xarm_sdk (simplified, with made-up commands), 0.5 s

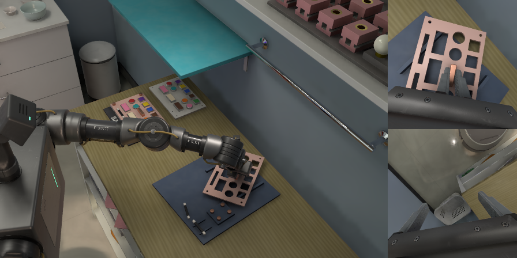R 417 -451 257, 0 0 -100, 0 100 0, 110. L 735 226 46, 25 41 -88, 86 -52 0, 12. Base. Camera 421 -803 1289, 10 71 -69, 99 -14 0
right.set_servo_cartesian([416.5, -451.1, 257.0, 180.0, 0.0, 180.0])
right.set_gripper_position(850)
left.set_servo_cartesian([735.4, 225.7, 45.6, 179.8, -28.6, 59.0])
left.set_gripper_position(95)
base.move(0.0, 0.0, 0.0)

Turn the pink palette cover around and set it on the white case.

right.set_servo_cartesian([416.5, -451.0, 256.9, 180.0, 0.0, 180.0])
left.set_servo_cartesian([735.6, 225.5, 43.4, 179.8, -28.7, 59.0])
left.set_gripper_position(211)
